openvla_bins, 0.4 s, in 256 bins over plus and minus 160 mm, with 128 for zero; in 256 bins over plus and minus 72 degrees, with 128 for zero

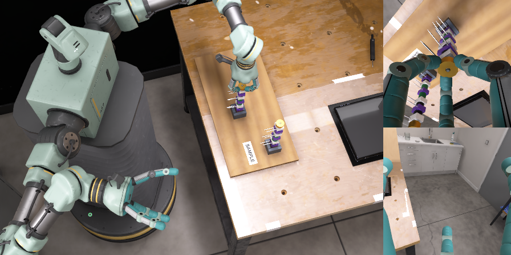R -62 187 1219, 98 20 -4, -21 98 -6, 142, tips 0 -82 147, 71 41 147, -71 41 147. L 172 -143 1732, 2 41 91, -7 -91 41, 20, tips 0 19 146, 14 -9 146, -15 -11 146. Camera 1749, -2 -41 -91

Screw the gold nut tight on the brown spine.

128 128 128 128 128 128 255 128 128 128 128 128 128 128 128 128 128 128 128 130 163 205 10 128 128 128 128 128 128 127 129 128
